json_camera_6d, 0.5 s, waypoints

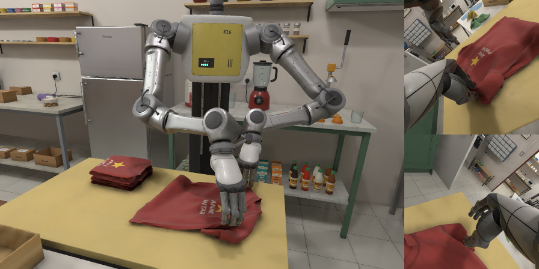R 75 199 648, -3 95 31, 16 31 -94, 55, tips 13 15 134, 25 86 135, 6 86 135, -11 87 131. L 146 174 892, -2 95 31, 27 -30 92, 1, tips 16 -37 135, 25 -53 135, 9 -55 137, -11 -51 131. Base. Camera 472, 2 -95 -31
{"right": {"position": [0.075, 0.199, 0.648], "rotation": [0.988, -0.024, 0.156, 0.155, 0.314, -0.937], "gripper": 0.055, "thumb": [0.013, 0.015, 0.134], "index": [0.025, 0.086, 0.135], "middle": [0.006, 0.086, 0.135], "ring": [-0.011, 0.087, 0.131]}, "left": {"position": [0.146, 0.174, 0.892], "rotation": [-0.963, -0.100, 0.251, 0.270, -0.297, 0.916], "gripper": 0.001, "thumb": [0.016, -0.037, 0.135], "index": [0.025, -0.053, 0.135], "middle": [0.009, -0.055, 0.137], "ring": [-0.011, -0.051, 0.131]}, "base": [0.000, 0.000, 0.000]}

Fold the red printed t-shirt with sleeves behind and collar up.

{"right": {"position": [0.078, 0.214, 0.649], "rotation": [0.988, -0.028, 0.154, 0.155, 0.311, -0.938], "gripper": 0.056, "thumb": [0.013, 0.015, 0.134], "index": [0.025, 0.086, 0.135], "middle": [0.006, 0.087, 0.135], "ring": [-0.011, 0.087, 0.131]}, "left": {"position": [0.146, 0.174, 0.892], "rotation": [-0.963, -0.100, 0.252, 0.270, -0.297, 0.916], "gripper": 0.000, "thumb": [0.021, -0.075, 0.118], "index": [0.020, -0.033, 0.126], "middle": [0.006, -0.043, 0.131], "ring": [-0.011, -0.051, 0.131]}, "base": [0.000, 0.000, 0.000]}
